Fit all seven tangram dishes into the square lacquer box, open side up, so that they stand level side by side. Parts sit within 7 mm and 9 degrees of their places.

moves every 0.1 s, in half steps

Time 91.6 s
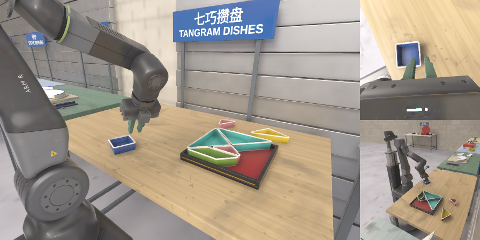C520 R463567399466585540584508553020e422465327

hold
hold
R497506505
R493516508
R487530513
R483538517
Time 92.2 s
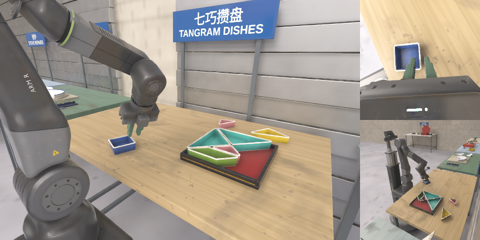C520 R461572402466585540584508553020e424465329

R485538517
R489532514
R490522510
R492514506
R497508503
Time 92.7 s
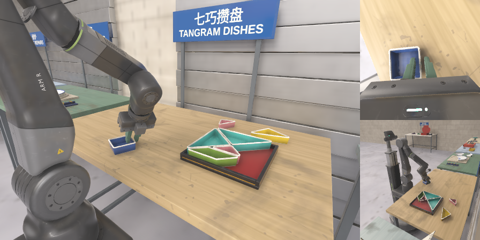C520 R458579405466585540584508553020e429464334

hold
hold
R500498500500500500480
hold
R500500500
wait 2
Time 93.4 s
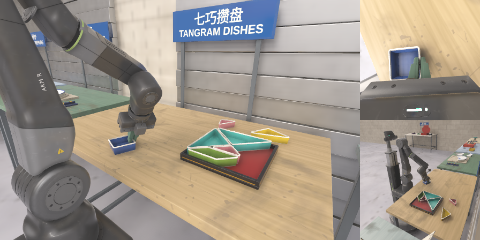C520 R458579405466585540584508553003e429464334

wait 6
R499500498
hold
hold
R500500500
R500498500
R500488500
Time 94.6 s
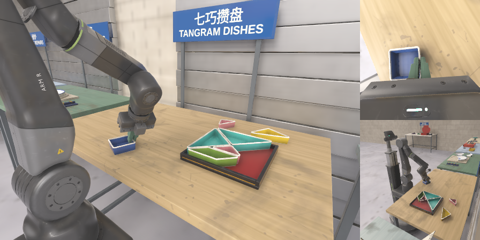C520 R458579404466585540584508553003e429464334

R500474500
R504450499
R515430496500502500500
R544436485500510500500
R575454475500518500500
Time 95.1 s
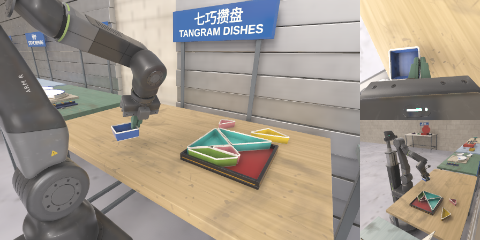C520 R465564402469585542587508549003e422465327

R584478473500526500500
R580494474500534500500
R572500478500536500500
R565500478500536500500
R556500480500538500500
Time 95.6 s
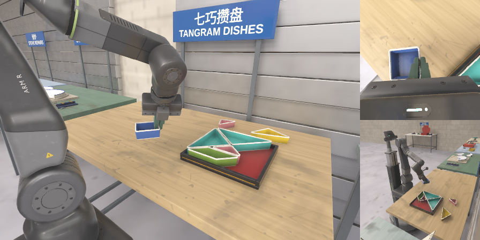C520 R485563395483585550598508519003e422465331

R553500483499538498500
R549500484499536498500
R547500485500536500500
R544500485500536500500
R544500485500536500500
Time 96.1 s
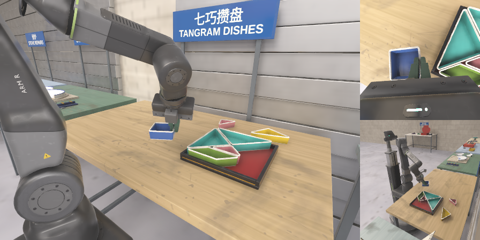C520 R498563391502585552598508484003e422465332

R544500485500536500500
R543500486500536500500
R543498486500538500500
R543498486500538500500
R543500486500536500500
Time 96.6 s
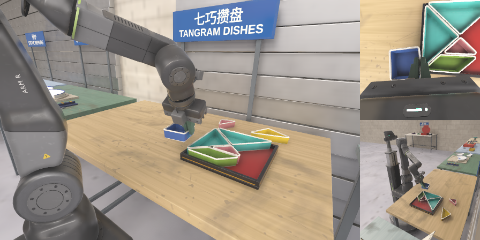C520 R511563387520585548586508450003e423465333

R543500486500536500500
R543498486500536500500
R544498485500536500500
R547500485500536500500
R547500485500536500500
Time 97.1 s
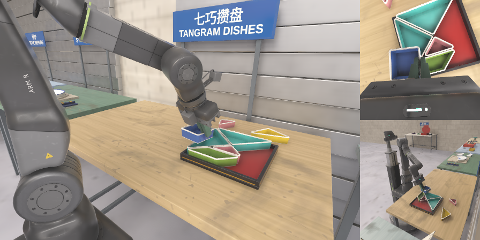C520 R524563383535586538564508424003e427464335

R549498484500536500500
R550498483500536500500
R555500482500538500500
R559500481500538500500
R569500477502536499500
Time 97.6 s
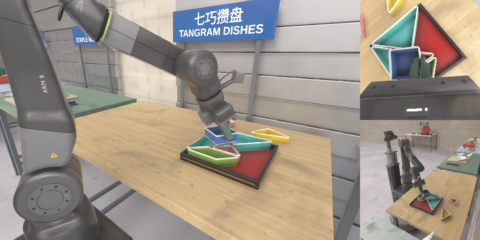C520 R539563377546586524533508406003e436464340

R577502474502534499500
R577506474500526500500
R570512475500518500500
R546516483
R522516492
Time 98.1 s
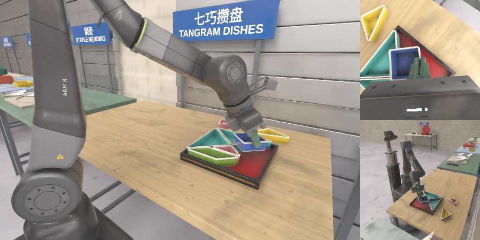C520 R557566372549586516516509402003e451466346

R506508498
hold
R497498500
hold
R497498500500502500500
hold
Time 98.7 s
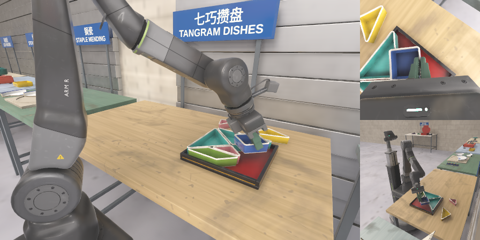C520 R557567371549586515515509402003e452467347

R497502500
R497508500502500499500
R497516500
R497524500
R499526498
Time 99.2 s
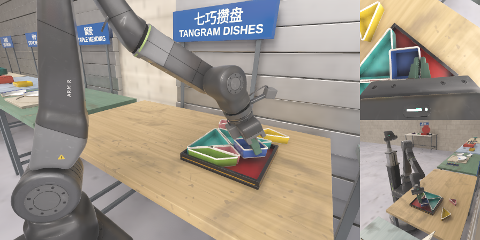C520 R557572371550585516516509402003e454467348

R499524498
R497520500
R498516501
R497510500
hold
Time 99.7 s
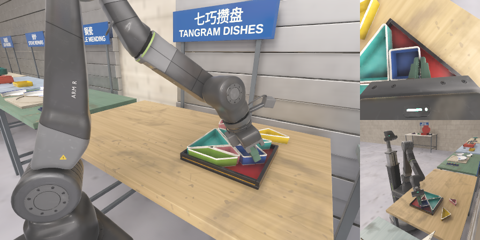C520 R557577371550585516516509402003e457468349

hold
R498498501
hold
R498500501500500500517
hold
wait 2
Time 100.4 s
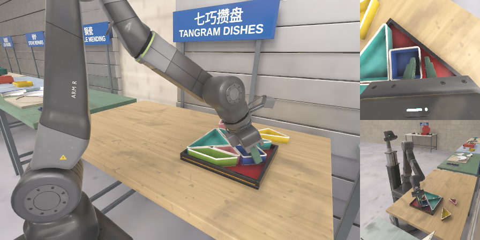C520 R557577371550585516515509402020e458468349

R499498498
hold
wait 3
R492488499
R483474498
R472452500
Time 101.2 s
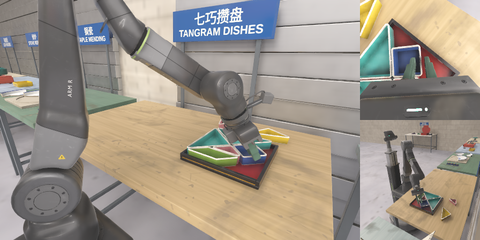C520 R555573371550585516515509402020e455467348

R462440510
R464446545500496497500
R473462581500492497500
R484482601500490497500
R490494606500488497500
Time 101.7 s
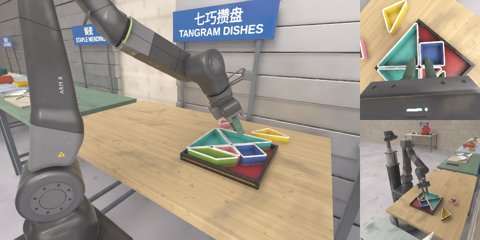C520 R548562386551584518520509402020e445465347

R493500609500486497500
R493500609502484496500
R494500607502484496500
R494498607502484496500
R494500607502484496500
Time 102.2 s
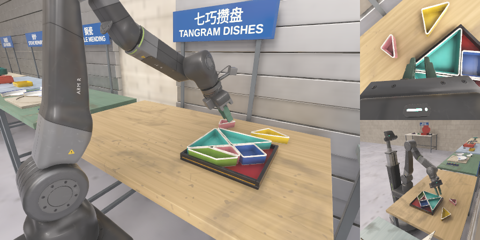C520 R546562419550582526535508407020e451468357

R495502605502486496500
R500508595502492499500
R504514581502494499500
R508518555
R510516528
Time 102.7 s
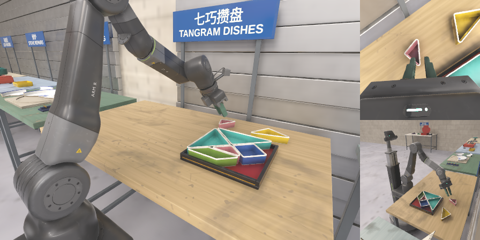C520 R547566441550581530541508409020e457473370

R505508509
hold
hold
R499498498
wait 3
R497496497
hold
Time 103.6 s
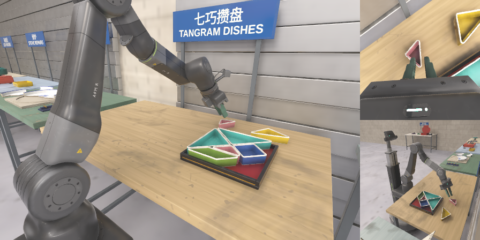C520 R548566442550581530541508409020e458473372

hold
hold
R504506502
R509514505
R516528510
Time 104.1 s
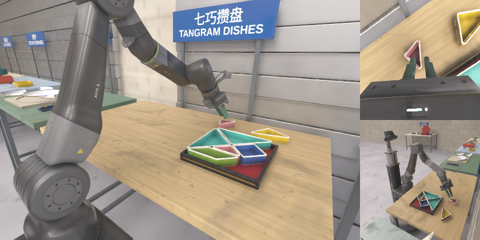C520 R549569442550581530541508409020e459474373

R521538514
R522538511
R518530509
R512520506
R508514504
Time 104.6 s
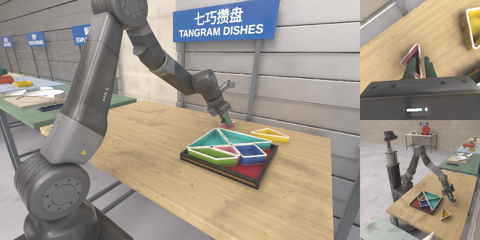C520 R554578445550581530541508409020e466479379

R504506502
hold
hold
R499498498500500500480
hold
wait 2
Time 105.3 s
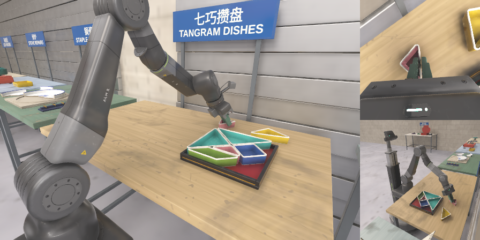C520 R555578446550581530541508409004e466479380

hold
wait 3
R499486498
R499472498
R499450496
R503434487
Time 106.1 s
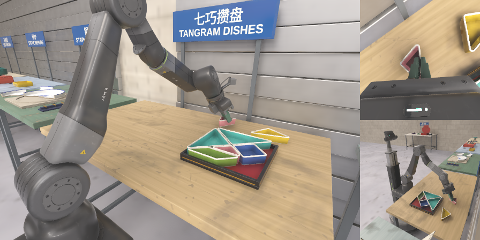C520 R555573445550581530541508409003e464478378

R513434459500496500500
R522452428500490500500
R526472412500484500500
R527490406500478500500
R528498405500472500500
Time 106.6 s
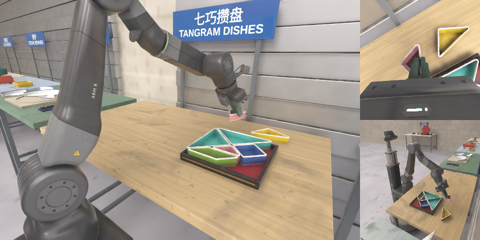C520 R561562427546581536552508415003e462472365

R528498405499468498500
R529496405499468498500
R527498406497468500500
R527500406497472500500
R527502406500476500500
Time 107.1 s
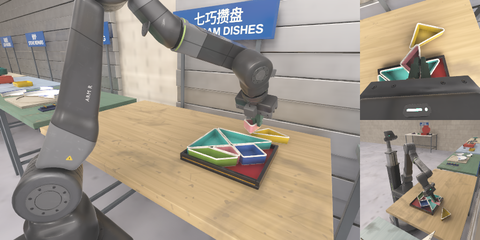C520 R569562400534582547574507434003e468472354

R525506416500482500500
R520512430499488498500
R512516454
R505516478
R499508493
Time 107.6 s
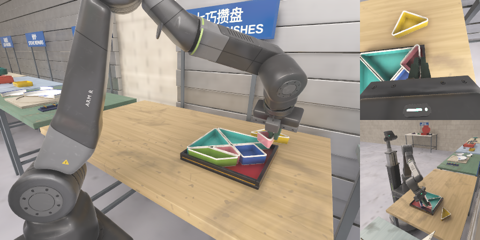C520 R574566384529581550581507441003e474474349

hold
R497498500
hold
R497500500
R496506501
R496514501501498502500
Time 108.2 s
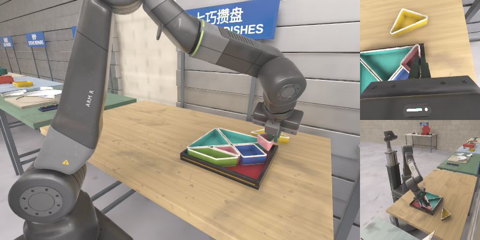C520 R574567384529582550580507441003e474474349

R497520500
R498524501
R497524503
R497522500
R496518498
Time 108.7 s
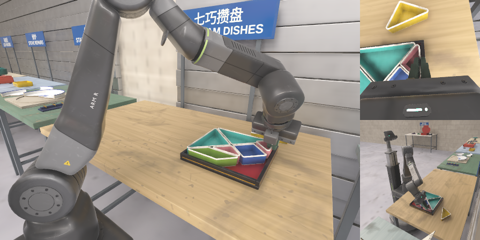C520 R574574384528582550581508442003e478476349

R497514500
R497508500
hold
hold
R497498500
hold
hold
hold
R497498500500500500516
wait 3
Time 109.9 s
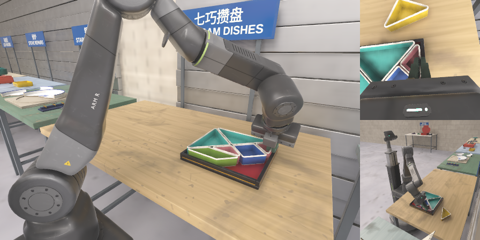C520 R574576384528582550581508442003e479476349

hold
hold
R498498501
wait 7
R493488495
R488474489
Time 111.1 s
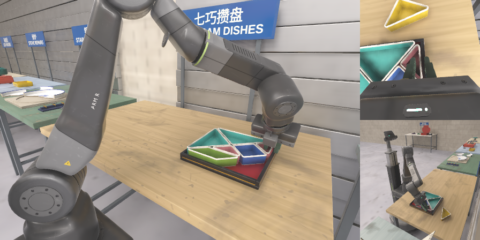C520 R573575384528582550581508442019e478476349

R483452483497502500500
R483436488494504502500
R495446525487510506500
R510468564479518509500
R518486576476522512500
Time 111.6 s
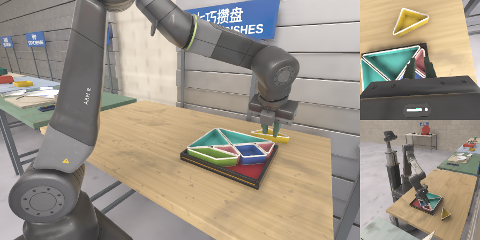C520 R572563388528587540576505435019e471473352

R516494567476524515500
R515498560476524515500
R514500558477524516500
R514500558478522518500
R514500558478522518500
